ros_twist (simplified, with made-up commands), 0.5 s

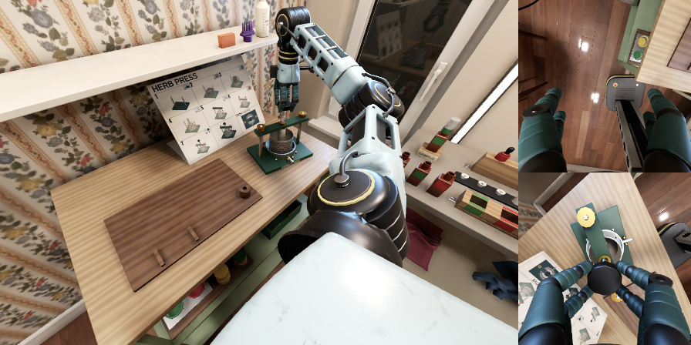R 379 -633 220, 0 0 -100, -69 72 0, 29, tips 19 -23 130, 19 23 131, -19 21 130, -19 -21 131. L 387 239 246, 0 0 -100, 0 -100 0, 112, tips 19 66 131, 19 -66 131, -19 -66 131, -19 66 131. Base. Head -56 47. Camera 98 -67 552, 38 -57 -73, -83 -56 0

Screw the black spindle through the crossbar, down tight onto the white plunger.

right_twist: {linear: {x: 0.000, y: 0.000, z: -0.002}, angular: {x: 0.00, y: 0.00, z: -2.16}}
right_gripper: {position: 0.015}
right_thumb: {thumb_x: 0.000, thumb_y: 0.000, thumb_z: 0.000}
right_index: {index_x: 0.000, index_y: 0.000, index_z: 0.000}
right_middle: {middle_x: 0.000, middle_y: 0.000, middle_z: 0.000}
right_ring: {ring_x: 0.000, ring_y: 0.000, ring_z: 0.000}
left_twist: {linear: {x: 0.000, y: 0.000, z: 0.000}, angular: {x: 0.00, y: 0.00, z: 0.00}}
left_gripper: {position: 0.112}
left_thumb: {thumb_x: 0.000, thumb_y: 0.000, thumb_z: 0.000}
left_index: {index_x: 0.000, index_y: 0.000, index_z: 0.000}
left_middle: {middle_x: 0.000, middle_y: 0.000, middle_z: 0.000}
left_ring: {ring_x: 0.000, ring_y: 0.000, ring_z: 0.000}
cmd_vel: {linear: {x: 0.000, y: 0.000}, angular: {z: 0.000}}
head: {pan: 0.00, tilt: 0.00}
